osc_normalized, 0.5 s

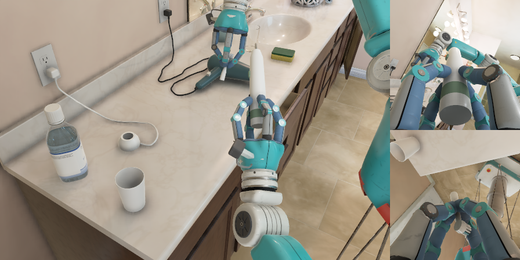R 347 -497 294, 24 40 -88, -93 36 -9, 0, tips 0 -3 122, 6 0 123, 0 10 123, -6 0 121. L 359 -233 347, -20 -82 53, -11 56 82, 20, tips 0 15 122, 15 0 122, 0 -19 123, -18 0 123. Camera 563 228 691, -14 -76 -63, -98 19 -1

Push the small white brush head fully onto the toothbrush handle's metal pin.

[-0.204, 0.191, 0.639, 0.310, -0.296, 0.338, 1.00, 0.000, -0.043, 0.056, 0.049, 0.000, 0.087, 0.000, 0.048, 0.087, -0.051, 0.000, 0.082, -0.048, -0.011, 0.023, -0.014, -0.003, -0.069, 0.92, 0.000, 0.001, 0.006, 0.000, 0.000, 0.006, 0.000, 0.000, 0.006, 0.000, 0.000, 0.006]
